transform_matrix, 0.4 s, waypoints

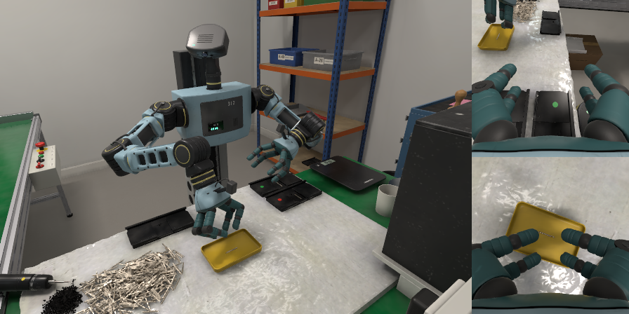R 641 -285 44, 51 10 -85, 34 -93 10, 24, tips 19 -20 108, 19 20 108, -19 21 108, -19 -20 108. L 474 -59 90, -3 -88 -47, -100 1 5, 92, tips 19 54 131, 19 -54 131, -19 -54 131, -19 54 131. Camera 1089 -515 493, -78 46 -43, 52 85 -4
right matrix: 0.788 0.342 0.511 0.641 0.343 -0.934 0.097 -0.285 0.511 0.099 -0.854 0.044; gripper: 0.024; thumb: 0.019 -0.020 0.108; index: 0.019 0.020 0.108; middle: -0.019 0.021 0.108; ring: -0.019 -0.020 0.108
left matrix: 0.041 -0.999 -0.031 0.474 -0.471 0.008 -0.882 -0.059 0.881 0.051 -0.470 0.090; gripper: 0.092; thumb: 0.019 0.054 0.131; index: 0.019 -0.054 0.131; middle: -0.019 -0.054 0.131; ring: -0.019 0.054 0.131

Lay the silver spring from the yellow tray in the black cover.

right matrix: 0.517 0.825 0.228 0.642 0.825 -0.551 0.122 -0.295 0.226 0.125 -0.966 0.041; gripper: 0.013; thumb: 0.019 -0.015 0.107; index: 0.019 0.012 0.106; middle: -0.019 0.012 0.106; ring: -0.019 -0.012 0.106
left matrix: 0.041 -0.999 -0.032 0.474 -0.471 0.009 -0.882 -0.059 0.881 0.051 -0.470 0.090
